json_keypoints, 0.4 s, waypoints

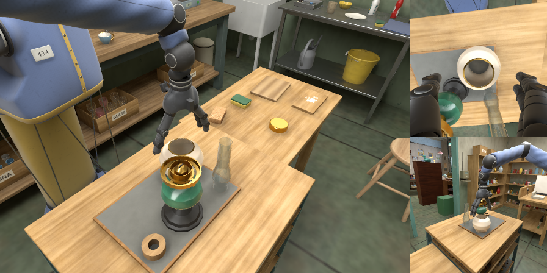R 712 -26 183, 0 0 -100, 31 95 0, 152, tips 0 -92 177, 15 90 178, -15 90 178. Camera 1088 -573 746, -36 67 -65, 87 50 4
{"arm": {"points": [712.7, -26.0, 303.3, 685.2, -108.0, 183.5, 739.4, 55.6, 183.1], "thumb": [0.0, -92.3, 176.9], "index": [15.2, 90.2, 177.9], "middle": [-15.2, 90.3, 177.9]}}

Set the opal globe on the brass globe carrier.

{"arm": {"points": [710.3, -25.9, 207.0, 682.1, -107.2, 86.9, 737.5, 55.9, 87.1], "thumb": [0.0, -92.5, 177.0], "index": [15.2, 90.2, 178.5], "middle": [-15.2, 91.0, 178.5]}}
